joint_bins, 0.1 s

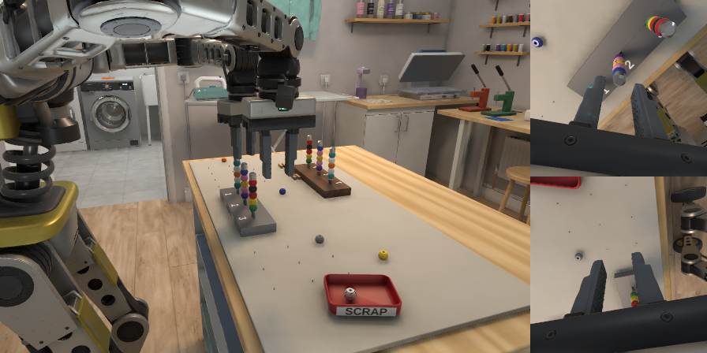R joints 118 56 -119 108 -77 80 138, 422 -260 1016, 0 0 -100, -100 -1 0, 30. L joints 93 11 -93 90 -88 88 -163, 421 -20 984, 0 0 -100, -88 -47 0, 30. Torso joints 439. Base. Camera 228 -818 1213, 28 90 -33, 96 -29 0

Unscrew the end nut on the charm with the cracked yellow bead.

128 128 128 128 128 128 128 69 126 128 126 128 126 126 128 70 128 128 128 128
